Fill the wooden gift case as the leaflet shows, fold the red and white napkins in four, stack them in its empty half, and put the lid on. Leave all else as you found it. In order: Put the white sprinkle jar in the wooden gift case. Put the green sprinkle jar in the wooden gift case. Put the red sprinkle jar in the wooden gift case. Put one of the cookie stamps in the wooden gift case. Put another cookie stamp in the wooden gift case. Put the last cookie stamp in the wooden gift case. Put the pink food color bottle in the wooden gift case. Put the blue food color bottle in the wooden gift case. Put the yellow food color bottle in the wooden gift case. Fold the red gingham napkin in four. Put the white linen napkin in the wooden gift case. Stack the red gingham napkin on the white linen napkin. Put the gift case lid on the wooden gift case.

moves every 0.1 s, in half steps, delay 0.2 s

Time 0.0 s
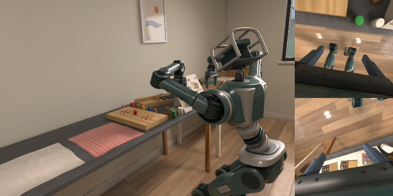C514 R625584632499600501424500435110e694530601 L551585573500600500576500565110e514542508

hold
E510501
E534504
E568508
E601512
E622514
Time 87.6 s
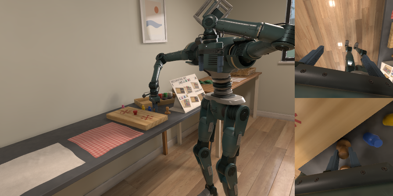C514 R508625624500600500460500592027e531523677 L572532476500600500459500591110e638500446

R500500500500500500496
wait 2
R500474500
R498444501
R499416503
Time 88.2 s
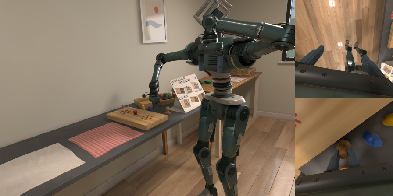C514 R508625624500600500460500592025e531523678 L572532476500600500459500591110e638500446

R499404509
R494414538
R489438569
R487466593
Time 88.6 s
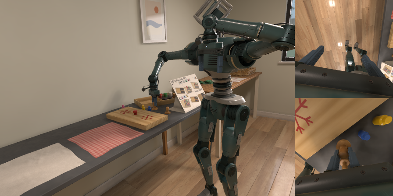C514 R507607626500600500460500592025e540518686 L572532476500600500459500591110e638500446

R484488603
R484498609
R485498606
R487498606
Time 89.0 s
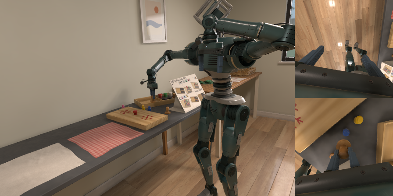C514 R504601645500600500460500592025e554518696 L572532477500600500459500591110e638500446

R490498607e553506518
R504498606e557512519
R522500604
R543500597
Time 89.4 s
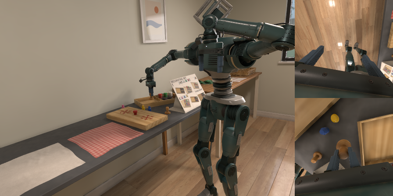C514 R502600668500600500460501592025e566519701 L572532476500600500459500591110e638500446

R558500590
R565500586e586504511
R564502584e578508505
R565502586e577502502
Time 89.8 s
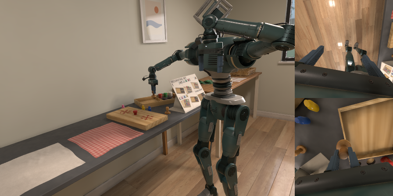C514 R512601688500600500460500592025e583520704 L572532477500600500459500591110e638500446

R567502587e569502498
R566500583e564498495
R563500582e557496494
R564500584502500499500e550500492
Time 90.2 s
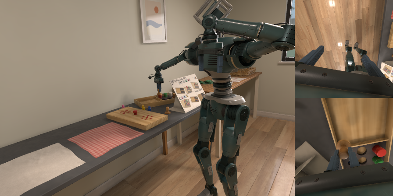C514 R526601706500600499460501592025e598520704 L572532477500600500459500591110e638500446

R567504585e542502492
R563512582e533504493
R560522579e523510494
R542546556e507522496
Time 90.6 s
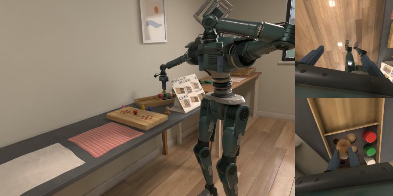C514 R540602724500600500460500592025e607521702 L572532477500600500459500591110e638500446

R523570530
R508570510
R501554502
R497528499
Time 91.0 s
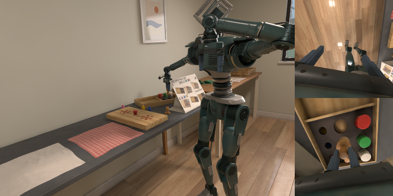C514 R548614734500600500460500592025e606526702 L572532477500600500459500591110e638499446

R500508500
hold
hold
R502502499
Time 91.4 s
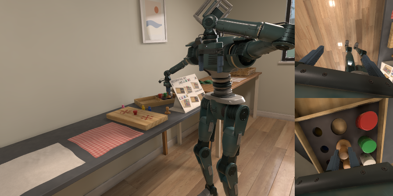C514 R547618734500600500460500592025e605527702 L572532476500600500459500591110e638499446

R504504499
R502508499
R500510500
R500512500
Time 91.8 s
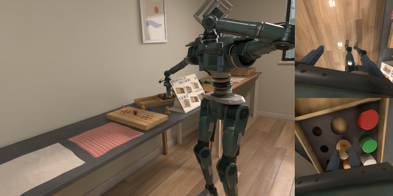C514 R548619734500600500460500592025e605527702 L572532476500600500459500591110e638499446

R500512500
R500508500
R500506500
hold
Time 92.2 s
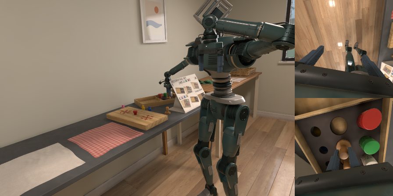C514 R548621734500600500460500592025e604528702 L572532477500600500459500591110e638499446

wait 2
R500502500
R500506500
R500508500
R499510498
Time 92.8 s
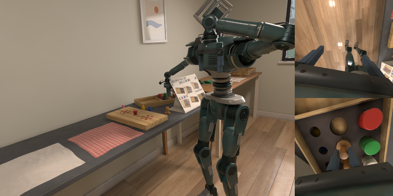C514 R548622734500600500460500592025e604529702 L572532476500600500459500591110e638499446

R499508498
R500506500
hold
hold
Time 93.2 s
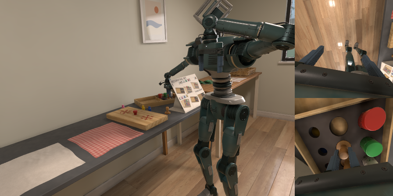C514 R548624733500600500460500592025e603530702 L572532477500600500459500591110e638499446

hold
R500500500500500500513
hold
hold
hold
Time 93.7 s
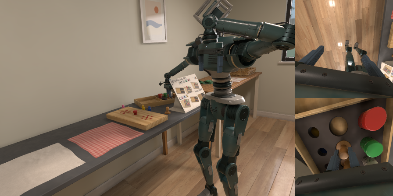C514 R548624733500600500460500592030e603530702 L572532476500600500459500591110e638499446

hold
hold
R500474500e513492500
R497446499e520478502
R491422486e523466501
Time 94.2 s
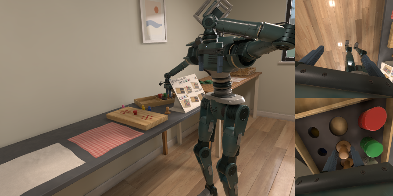C514 R548624733500600500460500592038e604529702 L572532477500600500459500591110e638499446

R480412473
R464422455
R450444439499500498500
R441466425501496496500e471484508
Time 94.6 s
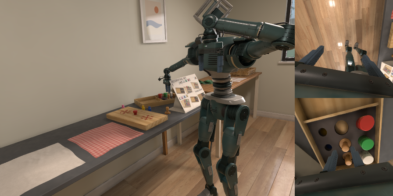C514 R545607730500600500460500592038e608521702 L572532477500600500459500591110e638499446

R439484419503494495500e454498509
R438496415503494495500e442500509
R437502418503494495500e433498508
R438504417502494493500e428498505
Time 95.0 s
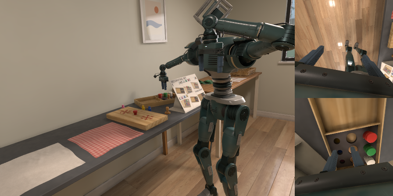C514 R533600714503600502458499591038e599519704 L572532476500600500459500591110e638500446

R438502415502494493500e420498501
R438502417503494495500e417500496
R438504417503494495500e413500491
R442502414503494495500e411498486
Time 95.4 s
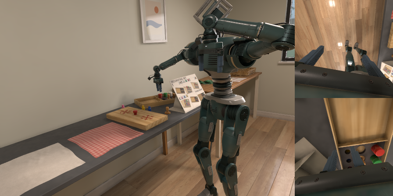C514 R520601697507600504454500589038e582519704 L572532477500600500459500591110e638500446

R449502412502494493500e411496479
R462504405505492490500
R476504405509490489504
R496504400510488486500
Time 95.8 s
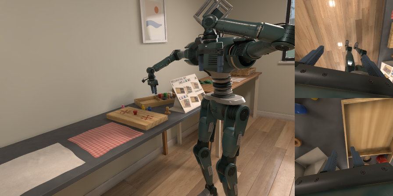C514 R508602678512599507450500586038e563518700 L572532477500600500459500591110e638500446

R508504398511488484506
R517506399513488481500
R523506399513488481500
R534506406513488481500e425502439
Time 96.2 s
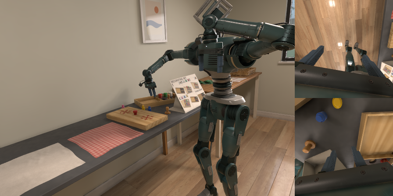C514 R508603657522596517442499582044e545518690 L572532477500600500459500591110e638500446

R549508414511488484500e435502439
R567510431507492489500e462502462
R583516447501498496503e484504482
R587520464e499512496
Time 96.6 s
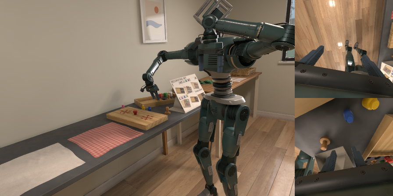C514 R516604638532591528435499576044e532518679 L572532476500600500459500591110e638500446

R576524476498500501500e499512498
R553532488
R526536495
R510524499
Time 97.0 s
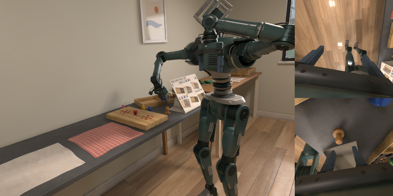C514 R533609631532591528435500576047e531520678 L572532477500600500459500591110e638500446

R502510499
hold
hold
R499514503500500500497
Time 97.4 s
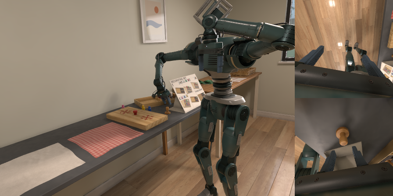C514 R535613631532591527435500576047e530522677 L572532477500600500459500591110e638500446

R497530505500500500496
R500544506
R499550504
R501544502
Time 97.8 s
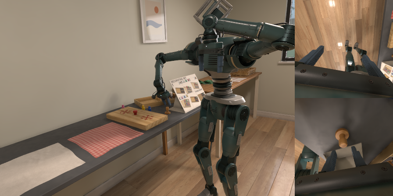C514 R535618632532591528435500576043e529524675 L572532477500600500459500591110e638500446

R500530500
R500516500
hold
hold
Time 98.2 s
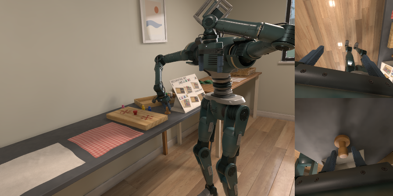C514 R535625632532591528435500576043e527527672 L572532476500600500459500591110e638500446

hold
R500500500500500500496
hold
R500500500500500500496
hold
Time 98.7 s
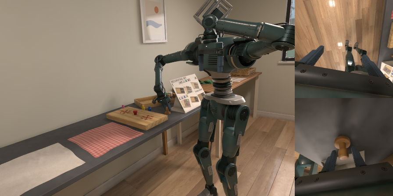C514 R535626632532591527435500576039e527527672 L572532476500600500459500591110e638500446

R500500500500500500496
hold
R500500500500500500496
hold
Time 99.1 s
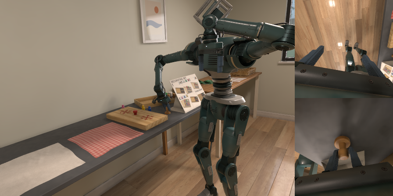C514 R535626632532591527435500576030e527527672 L572532476500600500459500591110e638500446

R500500500500500500496
hold
hold
R500500500500500500496
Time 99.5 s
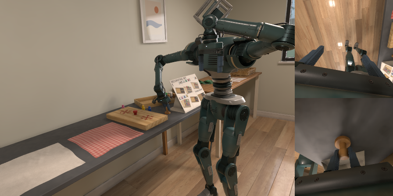C514 R535626632532591527435500576025e527527672 L572532476500600500459500591110e638500446

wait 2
R497474499
R494444496
R490418495
R480410498
R455422511
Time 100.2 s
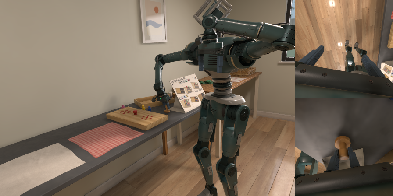C514 R534618631532591527435500576025e530523676 L572532477500600500459500591110e638500446

R427442522e508474512
R410464533e501480502
R409480543502502499500e497488497
R424488563503508501500
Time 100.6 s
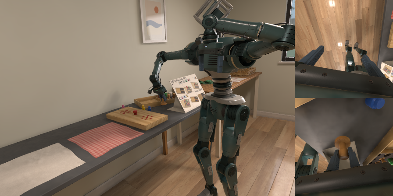C514 R523603634532591527435501576025e532518679 L572532477500600500459500591110e638500446

R443492580501514502500
R462494593501520502500
R472496600500522500500
R478496604500524500500
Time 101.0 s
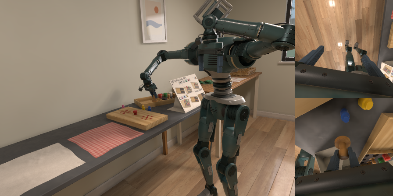C514 R507600651535591524443500582025e537517684 L572532477500600500459500591110e638500446

R482496603502522499500
R495498603503518501500
R509500601503514501500
R529500600
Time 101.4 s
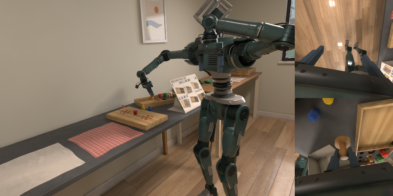C514 R504600670538590519455500589025e544517690 L572532477500600500459500591110e638500446

R544500593500502500500
R553500590
R555502587
R555502589e567506524
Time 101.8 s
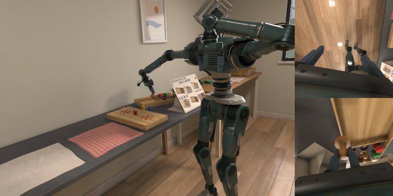C514 R511600690539591517460500592025e557517697 L572532477500600500459500591110e638500446

R555502589e564508521
R558502590e561506518
R557504588e555500513
R554514585e543502509
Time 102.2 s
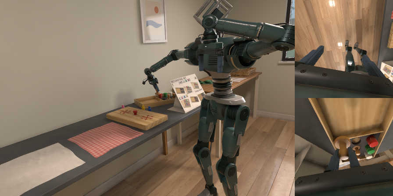C514 R522600709539591517460500592025e570518702 L572532476500600500459500591110e638499446

R547530577
R532554552
R515572527
R503568508
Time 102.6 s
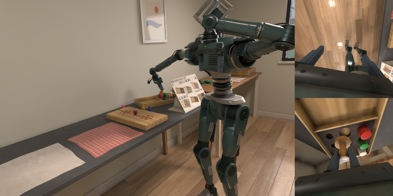C514 R533605726539591517460500592025e575519703 L572532477500600500459500591110e638500446

R501552502e452494489
R500528500
hold
hold
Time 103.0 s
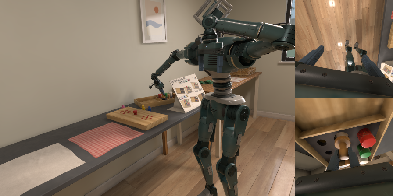C514 R534618728539590517460500592025e566518701 L572532477500600500459500591110e638500446

hold
hold
R502502499
R502506499
R502510499
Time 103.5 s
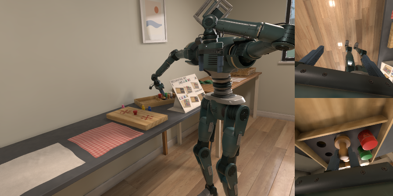C514 R534618728539591517460500592025e566518701 L572532476500600500459500591110e638500446

R499510498e482496496
R499510498
R500510500
R500510500
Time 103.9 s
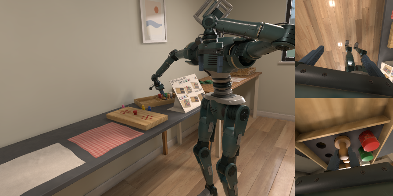C514 R534620728539591517460500592025e563518700 L572532477500600500459500591110e638499446

R500506500
hold
R500500500
hold
